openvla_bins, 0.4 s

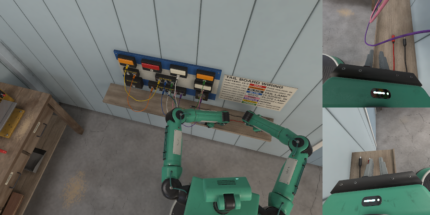R 723 145 1723, 74 38 55, -17 90 -40, 17. L 285 95 1789, -61 15 78, 32 -85 42, 17. Base. Camera 1713, -8 -44 -89

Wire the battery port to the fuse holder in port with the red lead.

137 116 140 123 138 139 40 139 94 150 129 121 116 40 128 128 128
